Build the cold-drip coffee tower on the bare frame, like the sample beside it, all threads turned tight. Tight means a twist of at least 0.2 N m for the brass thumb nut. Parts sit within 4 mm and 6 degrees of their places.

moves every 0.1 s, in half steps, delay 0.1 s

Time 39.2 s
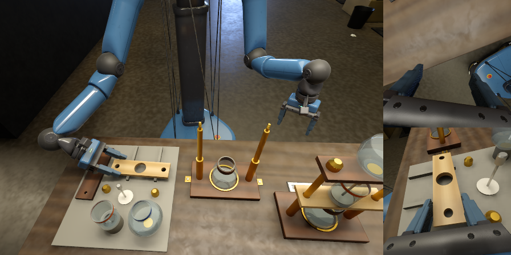C547 R436652345581558492491500400057e424597418 L596645381501600491420506559094e569613457

R522432509496500499500
R541428515493500499500
R556426521491498498500
R564426522490498496500
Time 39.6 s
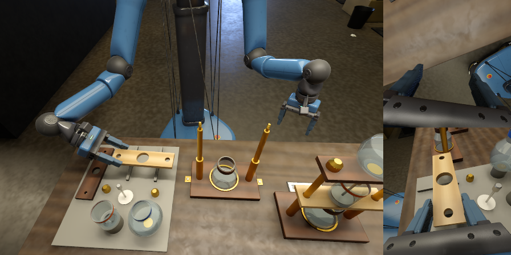C547 R444637348581558489491495401057e431605426 L596645381501600491420506559094e569613457

R566426522490498496500
R566426522490498496500
R566424519490498496500
R566424513490498496500
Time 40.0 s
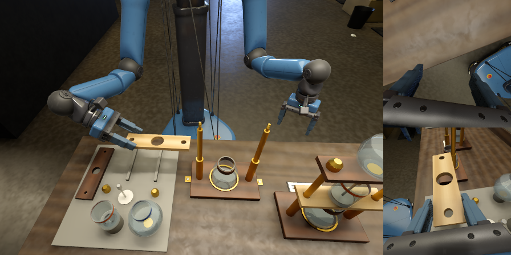C547 R459620352582556486492487401057e438609433 L596645381501600491420506559094e569613457

R564422509490498496500
R565422505490496496500
R565422499491496495500
R565420493491498495500
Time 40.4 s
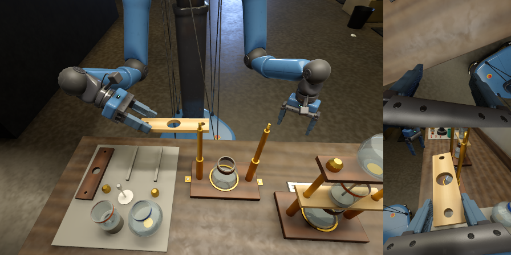C547 R473603353583553484493480402057e442609431 L596645381501600491420506559094e569613457

R565422490494498495500
R570430485
R576440474503498497500
R580454464510498501500
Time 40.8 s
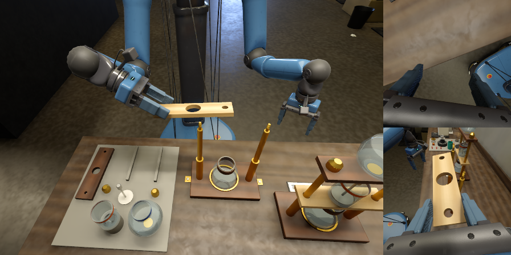C547 R489588350585551484494479402057e446605423 L596645381501600491420506559094e569613457

R580470456516500503500
R574486453520500504500
R567496455524500506500
R550502464520502504500
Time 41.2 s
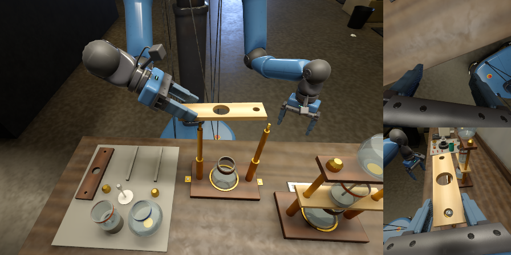C547 R504584341583555492496491400057e452598413 L596645381501600491420506559094e569613457

R533504475513502503500
R515502486506500502500
R503500497
hold
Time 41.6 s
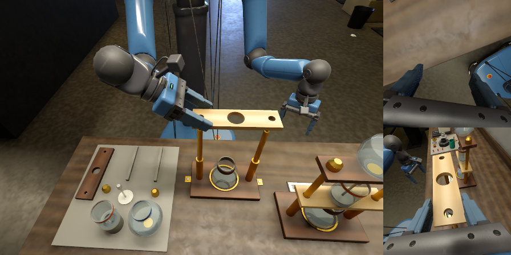C547 R510585336582558496495500400057e457592406 L596645381501600491420506559094e569613457

hold
R499510501
R499520501500502497500
R497528500
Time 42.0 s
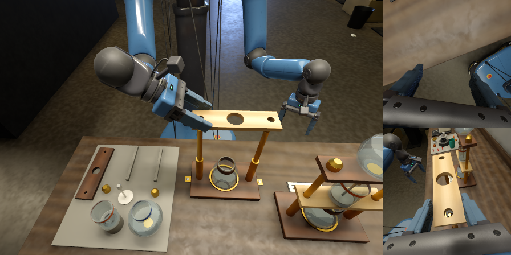C547 R510587336582557496495500400057e457594408 L596645381501600491420506559094e569613457

R497532500
R500530500
R500524500
R500528500
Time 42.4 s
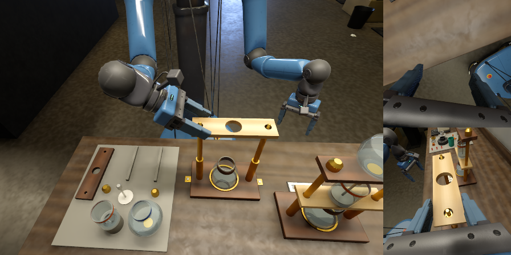C547 R510594336582557495495500400057e456596410 L596645381501600491420506559094e569613457

R500538500
R499552501
R499562501
R500568500
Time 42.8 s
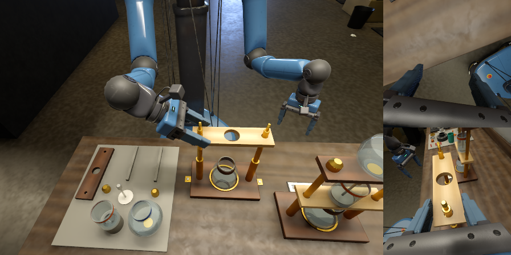C547 R510603336582557495495500400057e456598412 L596645381501600491420506559094e569613457

R500568500
R500568503
R500564500
R500552500
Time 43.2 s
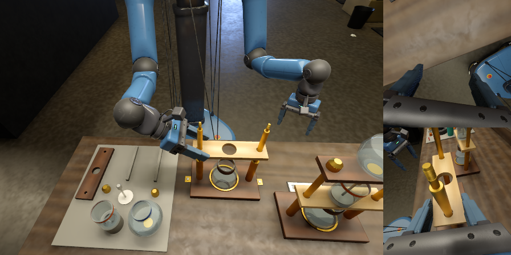C547 R510620336582557495495500400057e456601417 L596645381501600491420506559094e569613457

R500538500
R499526501
R499518501
R500508500
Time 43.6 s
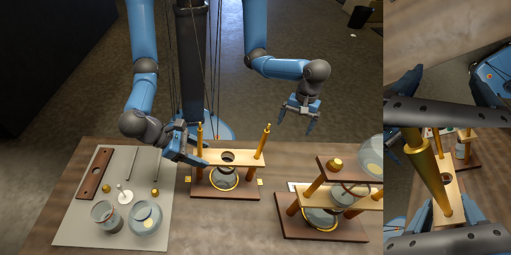C547 R510627336582557495494500400057e456602418 L596645381501600491420506559094e569613457

R500502500
hold
hold
R501500501500500500511
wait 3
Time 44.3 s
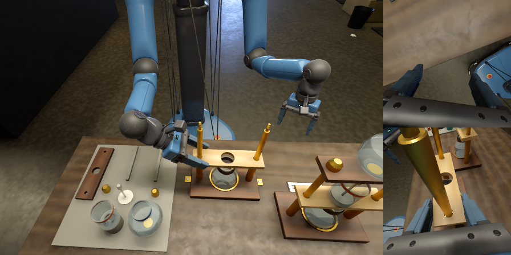C547 R510627336582557495494500400057e456602418 L596645381501600491420506559094e569613457

hold
hold
R489496501
R467488501
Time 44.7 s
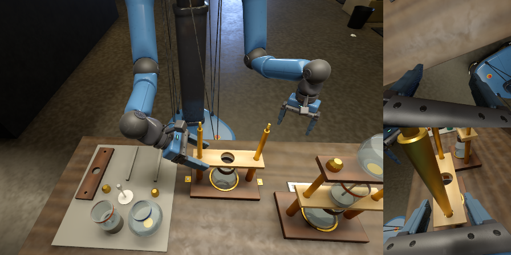C547 R510627336582557495494500400068e455602418 L596645381501600491420506559094e569613457

R445482499
R427480494500504500500
R419482479500512497503
R420492458500524494500
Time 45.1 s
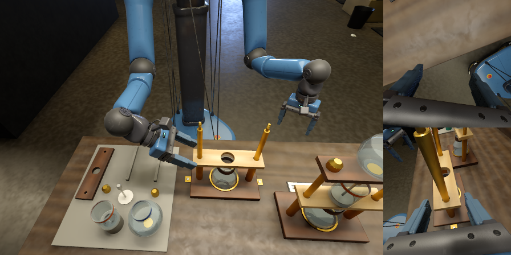C547 R497623335582557493492499400068e450602418 L596645381501600491420506559094e569613457

R422500444500532494500
R421502438500536494500
R417502437498536493500
R411502440497536495500
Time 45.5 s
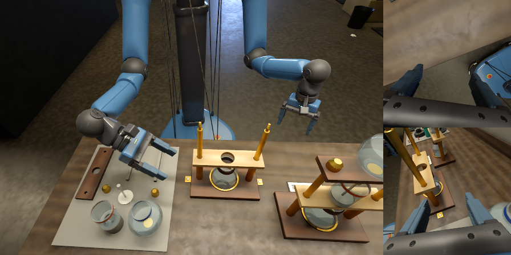C547 R479623323581553473468500405071e443601417 L596645381501600491420506559094e569613457

R409502443497538495500
R408500447497538495500
R414500453496538496500
R424504459496536496500
